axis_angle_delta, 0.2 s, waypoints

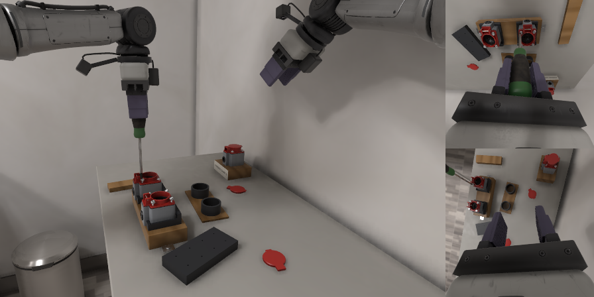R 293 -176 346, 29 60 -74, 91 -42 1, 50. L 169 103 258, 1 -3 -100, 85 53 -1, 29. Base. Camera -353 -271 372, 91 30 -30, 33 -94 4

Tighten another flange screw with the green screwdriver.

right position: 0.0 0.0 0.0
left position: 0.1 -0.1 0.1; rotation: 0.12 -0.11 0.99 4.0; gripper: 0.0
base: 0.0 0.0 0.0
